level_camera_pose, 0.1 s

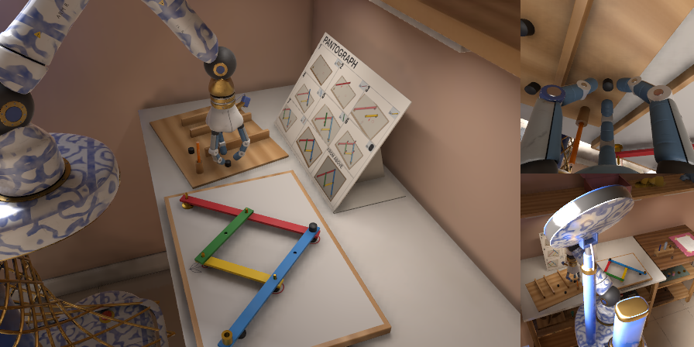R -97 664 942, 0 100 -1, 44 -1 -90, 30, tips 0 -23 147, 20 11 146, -20 11 147. Base. Camera 705, -1 61 79, 100 2 0
R476666486500600499544499410030t500500500i500500500m500500500 B500500500

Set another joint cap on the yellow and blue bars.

R476669486500600500544500410030
